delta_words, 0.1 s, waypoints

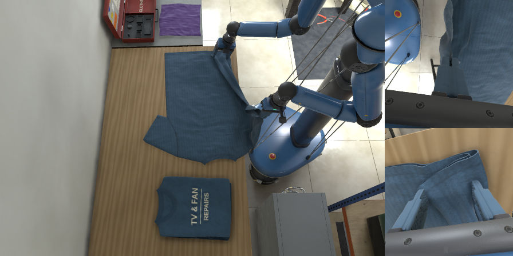R 117 1471 1077, -24 97 0, 97 24 1, 70. L 292 1312 621, -24 97 -1, -97 -24 -1, 2. Base. Camera 1499, -3 92 39, 100 3 0

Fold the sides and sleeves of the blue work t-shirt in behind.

R right 10 down 1 tipaway 0 open 1 L left 1 close 2 B509500500
